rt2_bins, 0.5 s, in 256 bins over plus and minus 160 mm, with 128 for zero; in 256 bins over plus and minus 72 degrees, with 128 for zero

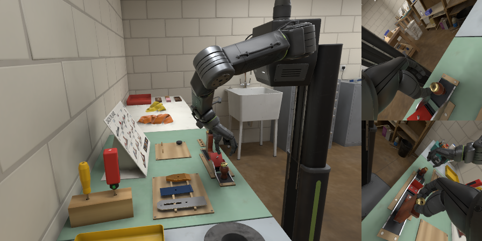R 316 -126 985, 0 -2 -100, -7 100 -2, 17, tips 13 27 104, 20 54 105, 5 60 105, -8 34 51, -17 33 46. L 280 122 971, 0 0 -100, 97 -23 0, 32, tips 13 -17 104, 20 -62 105, 6 -62 106, -8 -34 56, -18 -33 50. Base. Camera 421 1017 1357, 4 -96 -27, -100 -3 -3

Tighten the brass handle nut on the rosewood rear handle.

0 128 129 128 128 128 38 253 128 129 128 128 128 128 127 125 127 128 129 126 128 128 127 128 128 128 128 128 128 151 128 128 128 128 128 128 128 128 128 128 128 128 128 128 128 128 128 128
